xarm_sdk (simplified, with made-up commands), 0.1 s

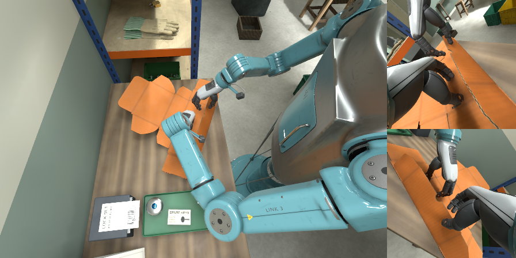R 440 -52 59, -1 -1 -100, 91 42 -1, 29, tips 15 25 125, 21 69 125, 4 69 125. L 475 55 17, 1 0 -100, -13 99 0, 51, tips 15 -14 124, 21 -80 125, 4 -80 125. Base. Camera 342 406 684, 15 -47 -87, -94 -34 2
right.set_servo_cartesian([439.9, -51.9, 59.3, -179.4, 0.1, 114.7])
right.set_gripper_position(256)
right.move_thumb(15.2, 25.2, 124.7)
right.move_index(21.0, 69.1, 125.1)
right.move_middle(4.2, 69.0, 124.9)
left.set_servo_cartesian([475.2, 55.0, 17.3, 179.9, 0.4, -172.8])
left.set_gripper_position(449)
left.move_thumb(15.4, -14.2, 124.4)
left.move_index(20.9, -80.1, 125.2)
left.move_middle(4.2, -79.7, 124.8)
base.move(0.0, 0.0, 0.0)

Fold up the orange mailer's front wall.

right.set_servo_cartesian([454.3, -53.0, 51.0, -175.4, -0.1, 113.6])
right.set_gripper_position(119)
right.move_thumb(15.0, 31.0, 123.4)
right.move_middle(4.2, 69.1, 124.9)
left.set_servo_cartesian([473.6, 56.7, 6.5, 179.8, 0.0, -173.1])
left.set_gripper_position(427)
left.move_thumb(13.4, -17.2, 123.7)
left.move_index(21.8, -81.5, 125.6)
left.move_middle(4.2, -79.9, 124.8)
